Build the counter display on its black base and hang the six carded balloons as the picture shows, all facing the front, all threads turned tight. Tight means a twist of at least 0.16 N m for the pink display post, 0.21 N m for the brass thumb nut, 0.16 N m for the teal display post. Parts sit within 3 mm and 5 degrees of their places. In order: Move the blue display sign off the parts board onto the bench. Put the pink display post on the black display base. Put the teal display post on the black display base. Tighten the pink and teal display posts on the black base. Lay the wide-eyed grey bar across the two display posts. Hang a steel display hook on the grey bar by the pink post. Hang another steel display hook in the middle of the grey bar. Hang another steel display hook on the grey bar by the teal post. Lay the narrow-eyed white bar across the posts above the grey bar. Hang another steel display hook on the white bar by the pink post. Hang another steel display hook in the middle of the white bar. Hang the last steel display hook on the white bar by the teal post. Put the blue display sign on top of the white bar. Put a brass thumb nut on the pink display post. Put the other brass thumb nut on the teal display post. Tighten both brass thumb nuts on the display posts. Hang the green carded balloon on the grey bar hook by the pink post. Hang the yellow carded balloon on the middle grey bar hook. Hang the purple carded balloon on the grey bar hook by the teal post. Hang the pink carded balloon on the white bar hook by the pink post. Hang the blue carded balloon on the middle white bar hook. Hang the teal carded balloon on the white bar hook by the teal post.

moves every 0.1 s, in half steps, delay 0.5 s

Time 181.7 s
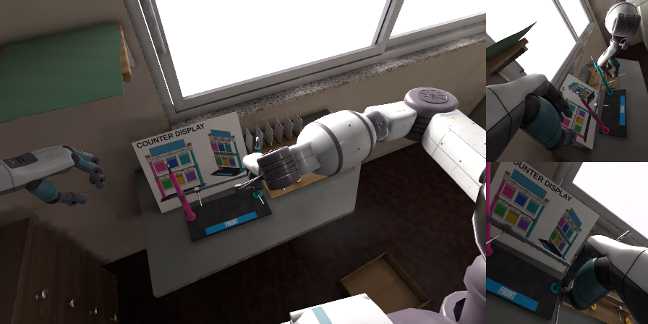C550 R495665362501600501470499595001t521541653i524570656m509555580e611613380 L405613326510598517447520418025t521465653i530420655m506420655e409597194

R467504520
R485500510
hold
hold
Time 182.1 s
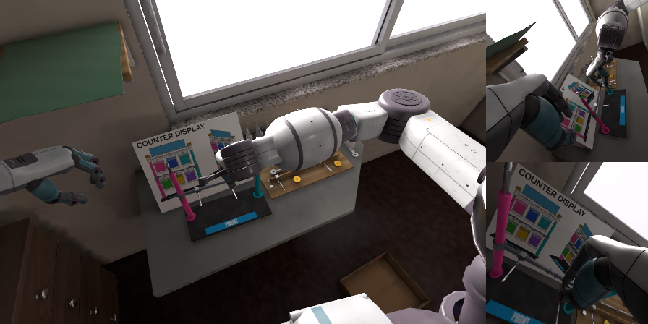C550 R476665368501600500470501595001t521541653i524570656m509555580e595612377 L405613326510598517447520418025t521465653i530420655m506420655e409597194

R501502502
hold
hold
hold
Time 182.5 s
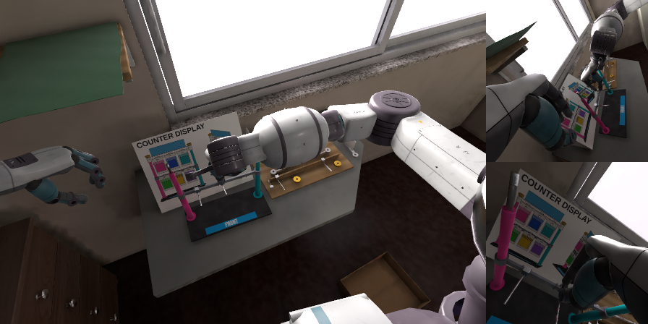C550 R471665370501600500470500595001t521541653i524570656m509555580e591612376 L405613326510598517447520418025t521465653i530420655m506420655e409597194

R500500500501504502500
R500502500502506503500
R500502500502506503500
R501502502502506503500
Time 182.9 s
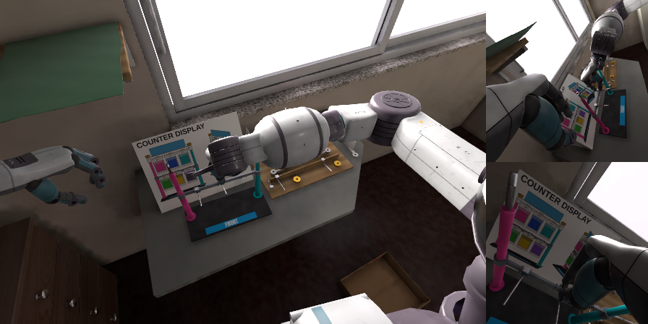C550 R471665370500600500470500595001t521541653i524570656m509555580e592612376 L405613326510598517447520418025t521465653i530420655m506420655e409597194

R499502503502506503500t502507499
hold
R500504500
R500504500
R499504503
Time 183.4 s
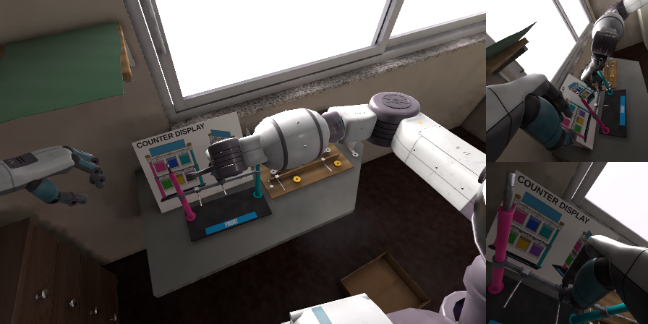C550 R471665371498600502474498596001t521541653i524570656m509555580e592613376 L405613326510598517447520418025t521465653i530420655m506420655e409597194

R499502506
R499502506
R499502506
hold
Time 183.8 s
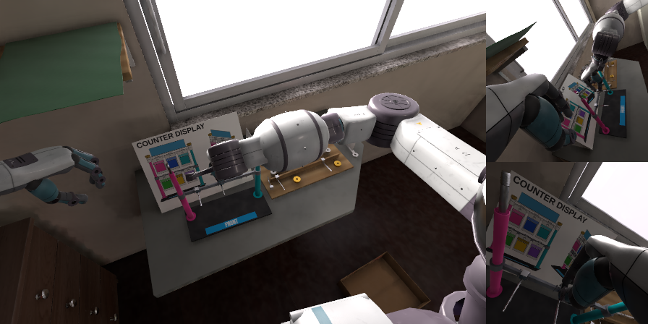C550 R471666371497600502476497597001t522541654i524570656m509555580e591614376 L405613326510598517447520418025t521465653i530420655m506420655e409598194

R499504503
R500508500
R500510500
hold
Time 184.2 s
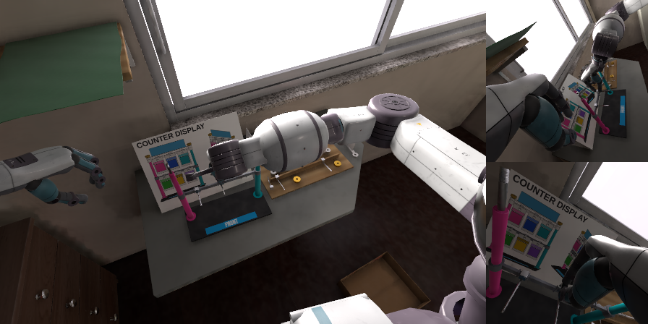C550 R471666372497600502476497597001t522541654i524570656m509555580e591614376 L405613326510598517447520418025t521465653i530420655m506420655e409597194

Rt502505498i501496498
Ri501497499m500500502
Rt501504499m500499503
R501502502t501505499i500497499m500499504
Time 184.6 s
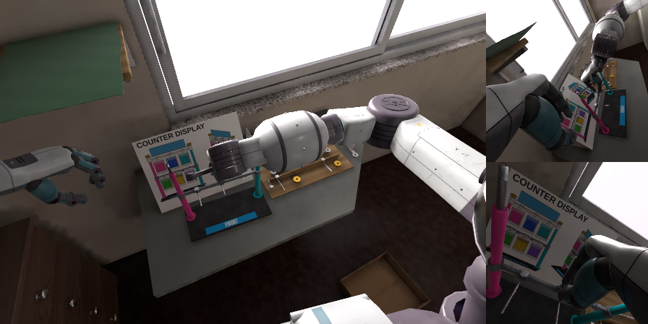C550 R471667372497600502476497597001t522541654i524569656m509555580e591615376 L405613326510598517447520418025t521465653i530420655m506420655e409598194

R503504501498500508500
R503508501498498516500e531514506
R503512501499498513500
R502512499t501504499i500497499
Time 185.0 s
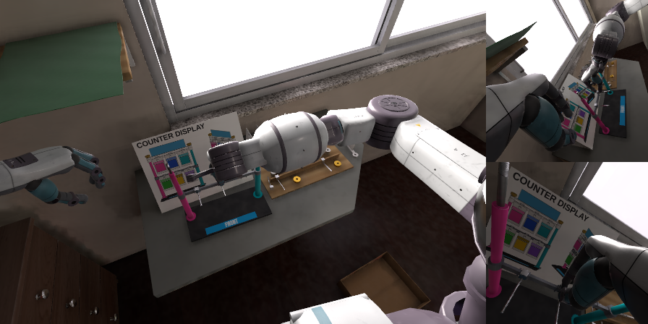C550 R471668372497600502476497597002t522541653i525570655m509555581e591615376 L405613326510598517447520418025t521465653i530420655m506420655e409597194

Rt500501500i500499500
Rt500499500i500501500
hold
Rt500499500i500501500
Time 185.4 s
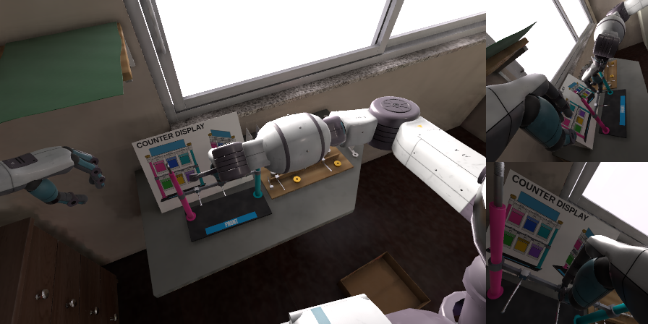C550 R471669372491600502475496597001t522541653i524570655m509554584e596617376 L405613326510598517447520418025t521465653i530420655m506420655e409597194

Rt500499500i500501500
Rt500496500i499503500
Rt500493500i499508500m500500502
Rt500493500i499509500m500500503
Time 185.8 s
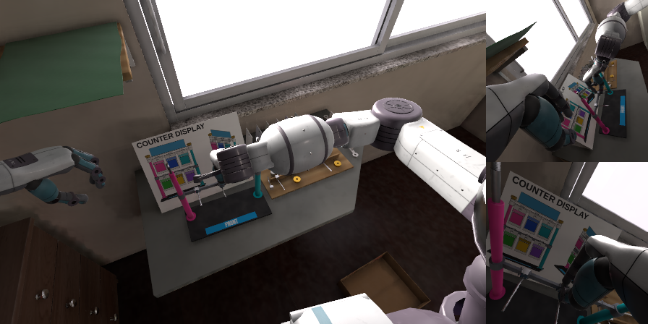C550 R471670372490599502475496597003t522540654i524571655m509554584e596618376 L405613326510598517447520418025t521465653i530420655m506420655e409597194

Rt500496500
Rt500499500m500500503
Rm500500503
R500498500
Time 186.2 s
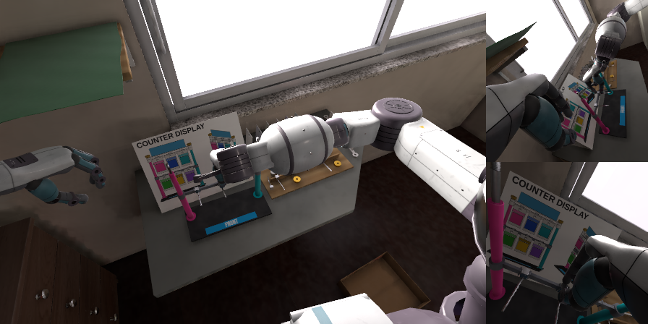C550 R471670372490599502475496597006t522537654i524573655m509554584e596618376 L405613326510598517447520418025t521465653i530420655m506420655e409597194

R500482500m500500503
R502466499m500500503
R516460492t500501500
R533468480t500502500
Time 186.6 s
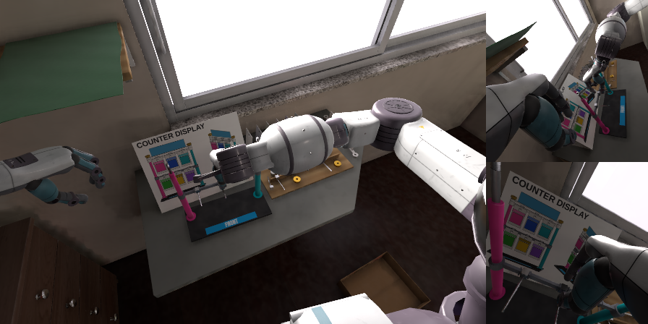C550 R471670372490599502475496597015t521532653i523581655m509554588e596618376 L405613326510598517447520418025t521465653i530420655m506420655e409597194

R561482466499500498500t500503500e544486511
R585494457e558492511
R601502461499498496500e573498511
R605508470501498494500e582502510
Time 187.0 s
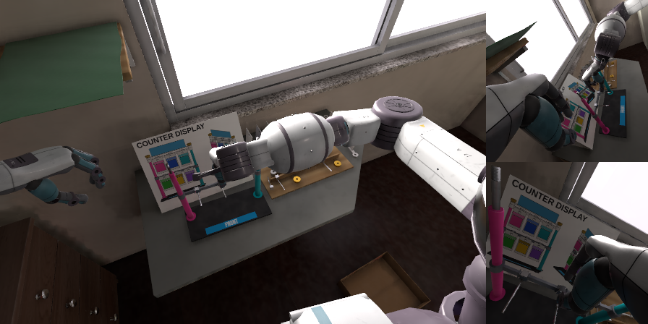C550 R471666371490599502475496597015t522532653i523581655m509554592e597615377 L405613326510598517447520418025t521465653i530420655m506420655e409597194

R606514486501498494500e589502507
R607520501501498494500e599504503
R605526516500498493500e604504500
R604530529500498493500e608502495
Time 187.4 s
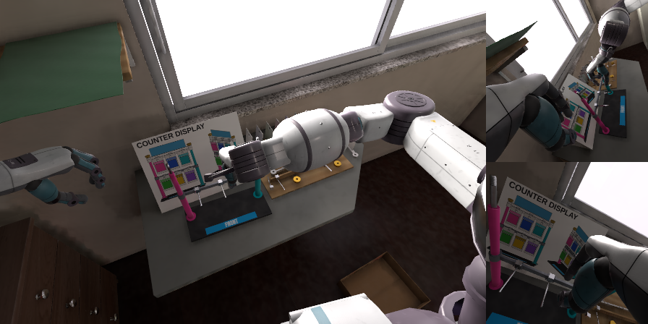C550 R485662364490599502475496597012t522535653i523581655m509554592e608614379 L405613326510598517447520418025t521465653i530420655m506420655e409597194

R597532540500498493500e609502489
R592532551500498493500e607502483
R587534557e602500479
R583538562501498494500e598500477
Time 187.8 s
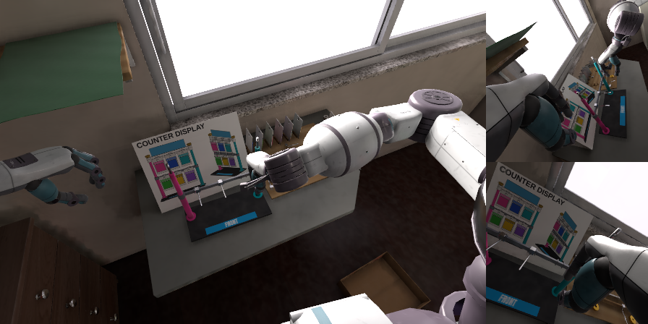C550 R507665362493600503473495596012t522535653i523581655m509554592e628615380 L405613326510598517447520418025t521465653i530420655m506420655e409598194

R579536567501498494500e591500475
R575536572501498494500e585500472
R574538573502498496500e581502470
R571538577502498496500e572500471
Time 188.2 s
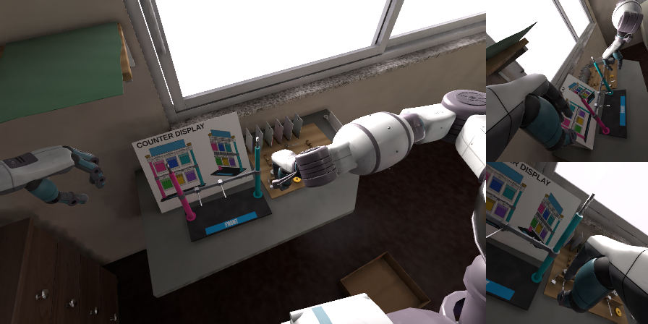C550 R526672371497600504472496596012t522536653i523581655m509554592e650615377 L405613326510598517447520418025t521465653i530420655m506420655e409597194

R571540577502498496500e565500471
R568538579504498495500
R567536578503498493500
R569538577503498493500e542502476
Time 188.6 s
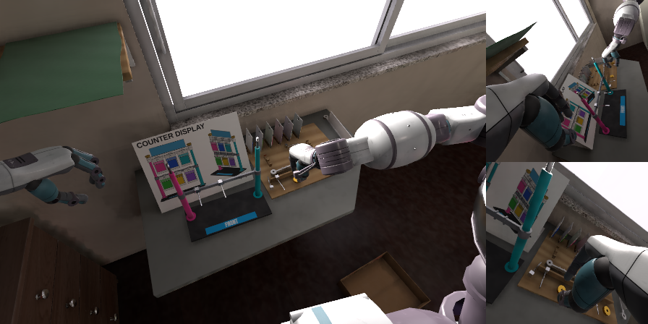C550 R542680386501600504470496595012t522536653i523581655m509554592e668615371 L405613326510598517447520418025t521465653i530420655m506420655e409597194

R569538577502498496500e542498476
R566536573502498496500e536500478
R557530560502498496500e529500483
R544522543502498496500
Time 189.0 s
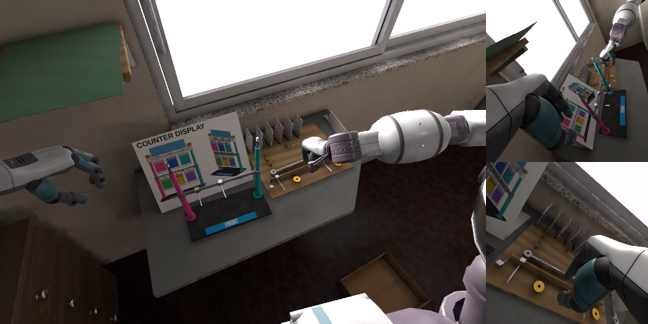C550 R557688402505600506468496595012t522536653i523581655m509554592e680616366 L405613326510598517447520418025t521465653i530420655m506420655e409598194

R527514525503498498500
R512504514
hold
hold
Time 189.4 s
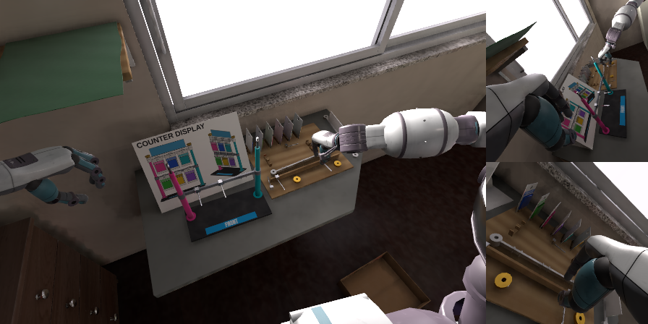C550 R571695417508599507467496594012t522536653i523581655m509554592e687615361 L405613326510598517447520418025t521465653i530420655m506420655e409597194

hold
R500514500500502500500
R500526500500504500500
R500530500
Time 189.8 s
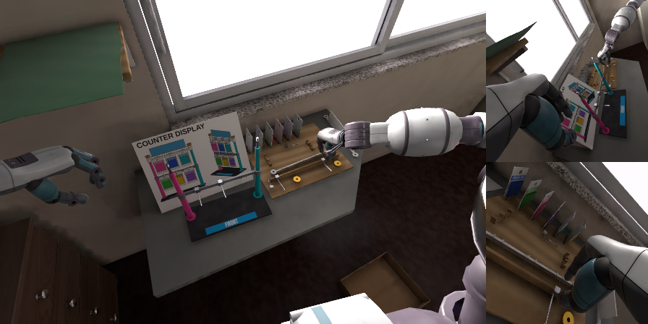C550 R576698422510599508465495594012t522536653i523581655m509554592e689616360 L405613326510598517447520418025t521465653i530420655m506420655e409598194

R498522501
R500520500
R502520499
hold
R501508502t500502500i500496500
